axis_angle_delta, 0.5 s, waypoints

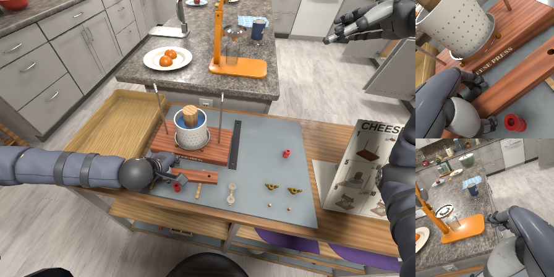R 587 -272 439, 44 69 -58, 85 -53 0, 96, tips 15 -12 123, 21 106 124, 4 106 125, -13 107 122, -28 104 102. L 419 142 37, 0 0 -100, -99 16 0, 51, tips 15 -27 125, 24 -97 125, 6 -89 125, -10 -40 67, -22 -39 60. Base. Head 2 51. Camera 127 3 599, 63 2 -77, 4 -100 0

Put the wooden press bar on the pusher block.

right thumb: 0.0 0.0 0.0
left position: 0.5 -0.1 0.0; gripper: 2.0; thumb: 0.3 -2.8 -1.1; index: -0.1 2.0 0.1; middle: 0.0 2.0 -0.3; ring: 0.0 0.0 -0.5; little: 0.1 0.0 -0.4
base: 0.0 0.0 0.0
head: 0.1 0.0
